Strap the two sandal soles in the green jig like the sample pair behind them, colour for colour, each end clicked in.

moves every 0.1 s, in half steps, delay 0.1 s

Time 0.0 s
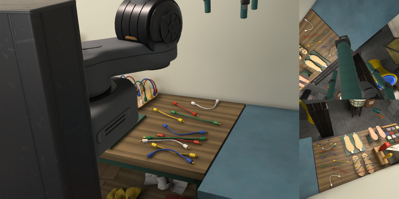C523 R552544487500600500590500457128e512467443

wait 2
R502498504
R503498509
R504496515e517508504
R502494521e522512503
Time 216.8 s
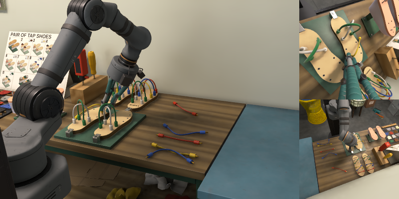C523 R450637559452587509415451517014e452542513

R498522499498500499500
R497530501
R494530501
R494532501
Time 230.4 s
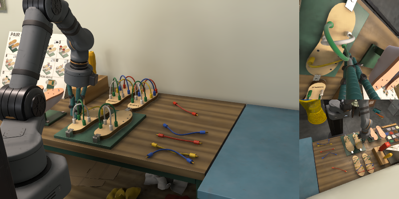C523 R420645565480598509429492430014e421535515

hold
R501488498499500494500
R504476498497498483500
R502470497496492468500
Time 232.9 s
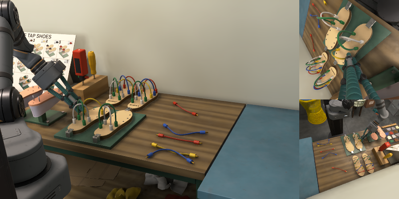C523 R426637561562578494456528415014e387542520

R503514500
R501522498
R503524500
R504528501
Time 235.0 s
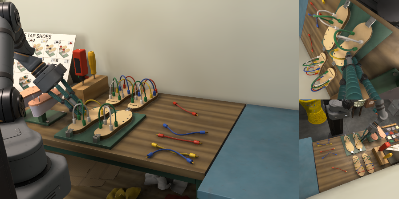C523 R427640561562578493456528415020e387543521

R515456493503494507515
R536438486504486515500
R559436478506476523509
R579460470508468530500
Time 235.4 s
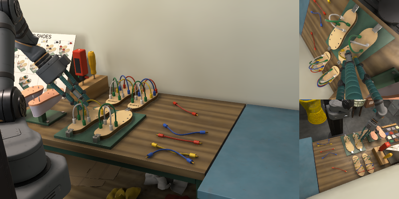C523 R432630559556583500461527412036e392535513

R589488467510462534500
R591504468512460532500
R587508470515460530500
R579508474517464524500
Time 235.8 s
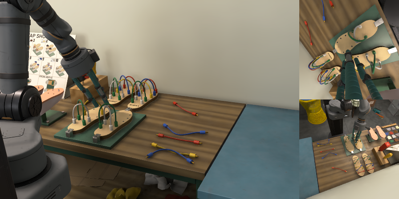C523 R450627552532592520480528406036e410524493

R569506478518468520500
R564508479516470519500
R561508479516472519500e616500456
R558506480517472517500e613502460
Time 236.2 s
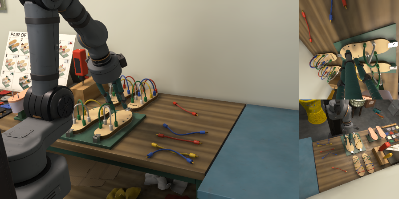C523 R466628546513592537496538408036e432522480

R554506482519472515500e614506462
R557506481521472515500e617514462
R564506481526470515500e621522462
R568508479529468515500
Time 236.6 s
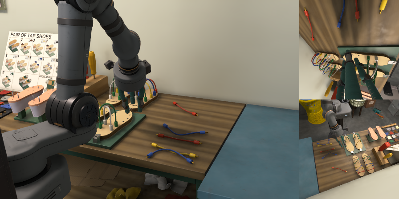C523 R479630541495586550509550414036e455523472

R576514478533466516500
R585524476539466515500
R589534474541468514500
R587540473542470512500
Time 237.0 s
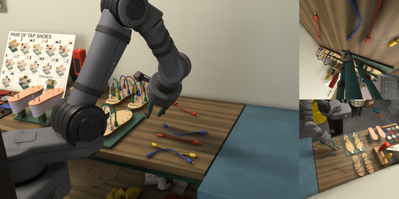C523 R497634535473571565522571433036e483532467

R570538476538476509500
R550530481527484507500
R526516491515492503500
hold
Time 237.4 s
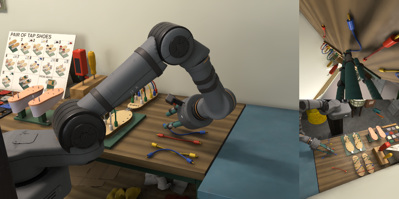C523 R510642531457551574525586455036e509554462

hold
hold
hold
R489510516502502501495
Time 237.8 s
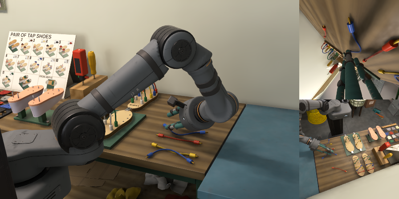C523 R511642531457551575525586456036e510556461

R479516534503504502489
R475520543
R479520537500502503494
R488518521
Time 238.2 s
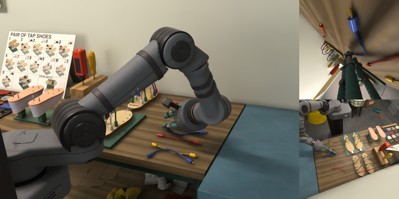C523 R506645538458549576524587457024e510558466

R495514507
R500508500
hold
hold
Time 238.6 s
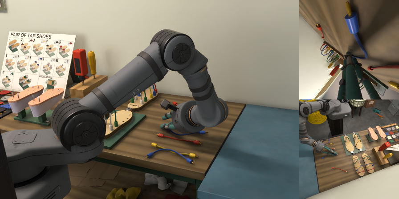C523 R506647539458548577522588458022e510560468

R500506500498500499478
hold
hold
hold
hold
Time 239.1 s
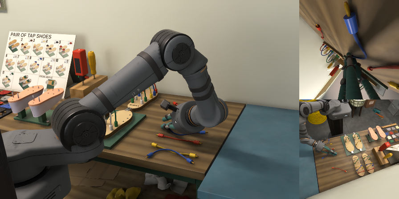C523 R505647539458548577523587457015e510560468

hold
hold
hold
hold
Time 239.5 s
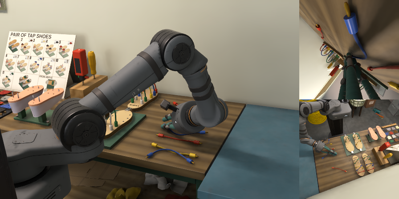C523 R505647539458548577523587457014e510560468

hold
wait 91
R499480502498498496500
R496454502494496491500
R485426504484494481500
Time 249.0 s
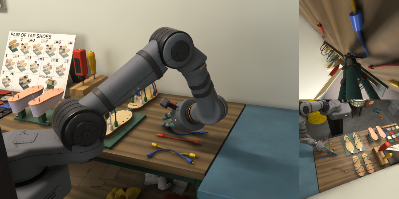C523 R505644540458550576525587456014e509559468

R478410507475490473500
R473402511470486469500
R475400512468482468500
R472402512467482470500
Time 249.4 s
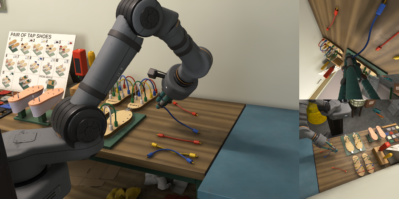C523 R501625541465570562545570445014e492538468

R465408515466482469500
R449420521462478467500
R434436525460476467500
R421458530457478470500
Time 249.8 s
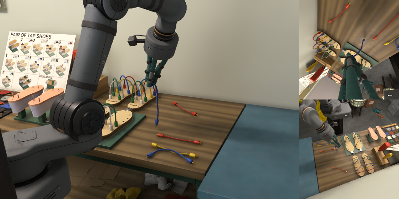C523 R492606545477590537568542439014e472528473

R411476533459478474500
R407490535461478475500
R407498535463480479500
R423502530470484484500
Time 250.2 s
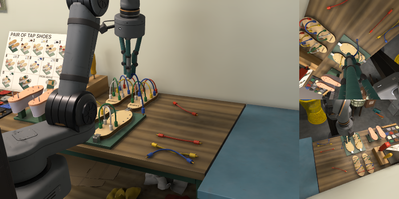C523 R473601552492599506582510444014e458529490

R446502521478488490500
R473500508
hold
R501500498
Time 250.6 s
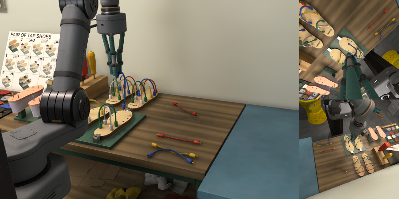C523 R463601556499600493586497450014e449533504

R502500501500500500500
hold
hold
hold
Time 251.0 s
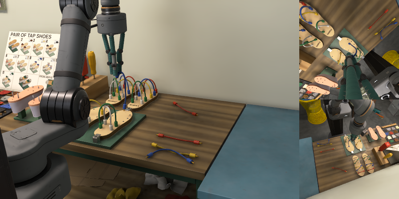C523 R463601556499600493586497450014e450533504

hold
hold
hold
hold
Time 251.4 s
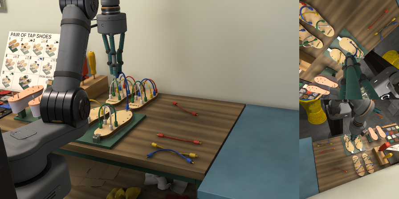C523 R463601556499600493586497450014e450533504

hold
hold
hold
hold
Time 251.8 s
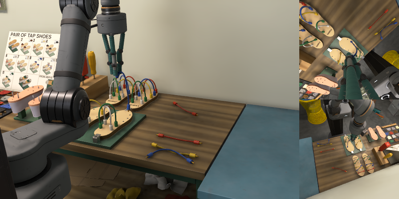C523 R463601556499600493586497450014e450533504

hold
hold
hold
hold
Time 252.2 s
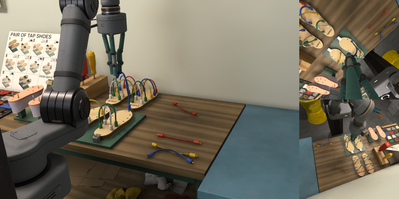C523 R463601556499600493586497450014e450533504

hold
hold
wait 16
R497520500
R493540503500500497500
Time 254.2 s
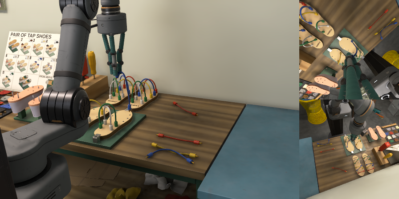C523 R463601556499600493586497450014e450533504

R480548515497500491500
R465544526495500487500
R454540531493500483500
R454538531494500481500
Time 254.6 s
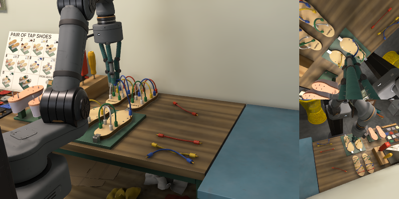C523 R459610558504599490586491450013e446535507

R454538531494500481500
R454540531494498481500
R452540530494498481500
R450538526494500481500
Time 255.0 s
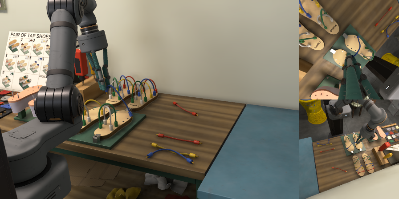C523 R449619565518597485584476451013e435540517

R449538518494500484500
R449540511494500484500
R449540506494500481500
R449538503494500481500
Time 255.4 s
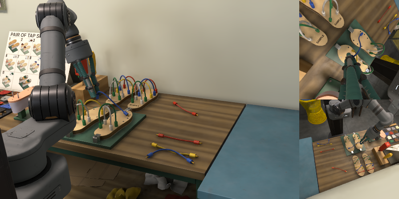C523 R438628569531593480580463453013e423547526

R458532498494500484500
R473526493496500488500
R489514495497500493500
hold
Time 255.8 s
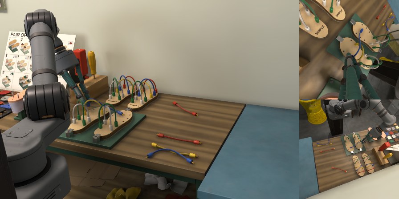C523 R430635569543587476574451455013e412553531

hold
hold
hold
hold
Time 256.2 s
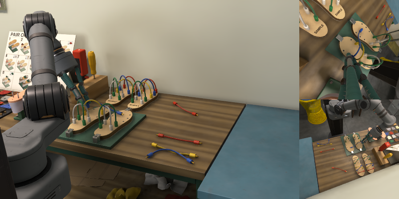C523 R429635569543587475574450455013e411554532

hold
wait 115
R500506500497500498500
R500512500495500497500
R500514500
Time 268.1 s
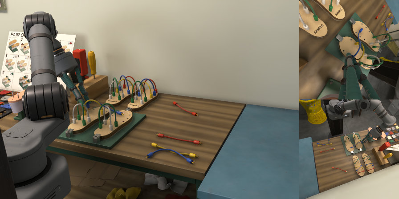C523 R429636569544586474573449455013e411555532

R501512498
R501512498e506512502
R501516498
R501522498
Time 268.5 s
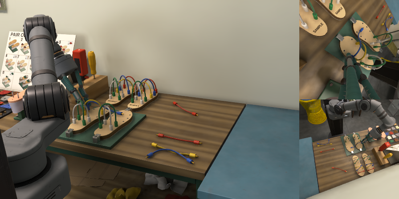C523 R429638569545585474573448456013e410557533

R504526498
R504530498
R504530498
R504532498
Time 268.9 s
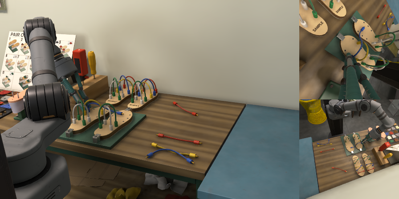C523 R429640569546585474573447456014e410559534

hold
hold
hold
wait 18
R504520498
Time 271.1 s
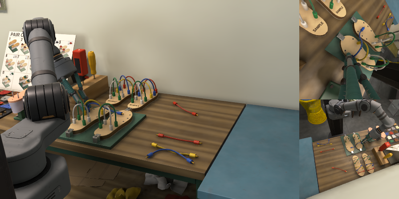C523 R429640569547584474572447456014e409559534

R503508500
R503504500
R503500500
hold
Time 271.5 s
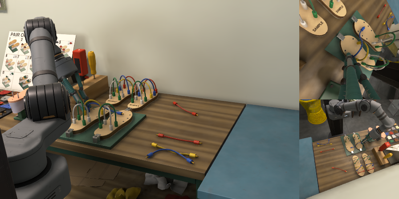C523 R429640569545585474573448456014e410558534

hold
hold
hold
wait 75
R500500500498500499510
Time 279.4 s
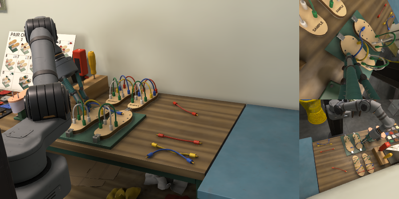C523 R429640569545586474573448456014e411558534

R500500500498500499506
hold
hold
R501496498500498500504
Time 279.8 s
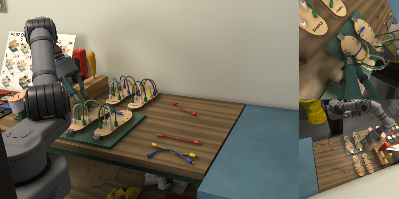C523 R429640569545585473573448456020e410559534

R501476498500496500500
R501450498497492500515
R503426495490478498500
R514416490480462494500
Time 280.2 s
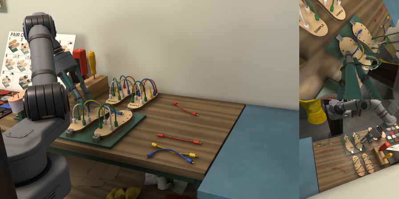C523 R430633568546585474575447461031e410556532

R531436483472450491500
R549462475466442489500
R557478474460440487500
R555484473456442486500
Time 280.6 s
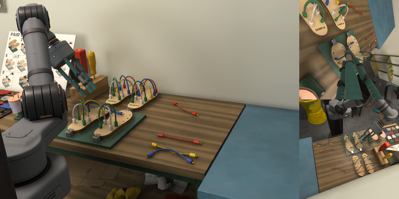C523 R438621564561576478579439504036e408547527

R549498475454444485500
R545516478453448484500
R538542480450450485500
R530564485450454485500
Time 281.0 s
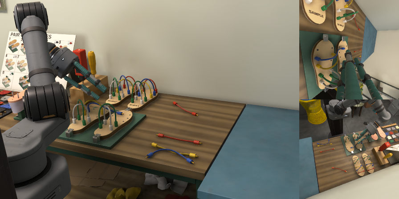C523 R448622559577562483560442555036e408545524

R522562489458466488500
R515546493470478491500
R508524496485488497500
R501508498496496499500
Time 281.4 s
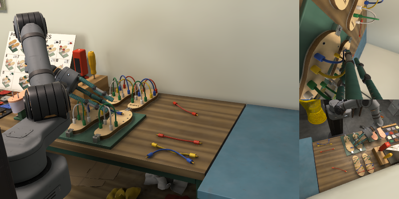C523 R453634557585550486539457581036e405553529

hold
hold
hold
R518508505500506500495
R533516508498510499489
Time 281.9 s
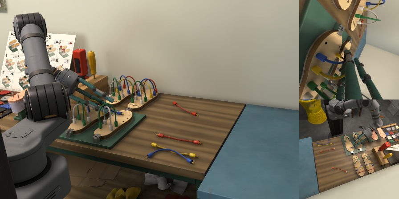C523 R453634557585550486539458582036e404553529

R540520506498510499500
R533518498500504497494
R519516497
R506514499
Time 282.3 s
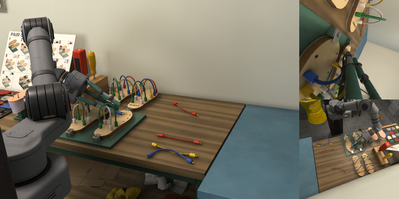C523 R459637558585550480543458580024e409558533

R499508502
hold
R499504502500500503490
R499504502500500503490
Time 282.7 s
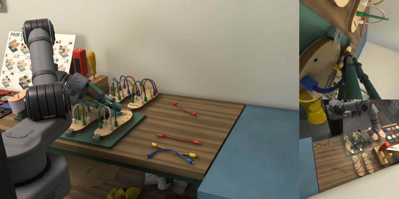C523 R461639557585548480543457580022e409559534

R500504500500500500481
R498502499500500500500
hold
hold
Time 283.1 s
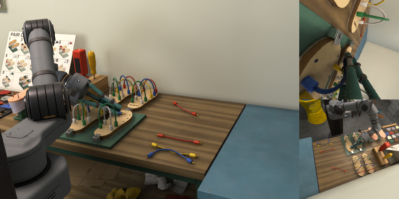C523 R461639558585549481543457580015e409559534

hold
R500502500
hold
hold
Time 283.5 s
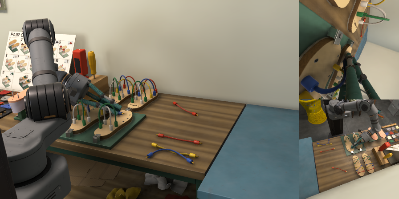C523 R461639558585549480543457580013e409559534

R496484499504500508500
R494464498510500517500
R491448496518502530500
R487444494526502540500
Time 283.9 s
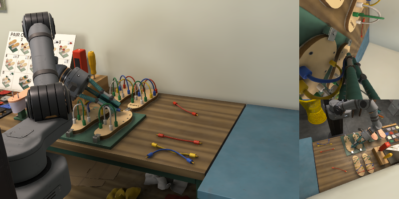C523 R460634558580557483546457577013e411553530

R481452492528504547500
R477464491529504549500
R474472492529504549500
R474474492526506550500
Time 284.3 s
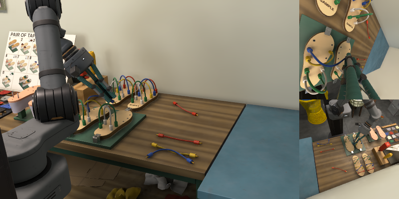C523 R455625556556583498562460567013e423534511

R474478489525506552500
R475482490525506552500e567474415
R477492491525506552500
R479506492524504553500
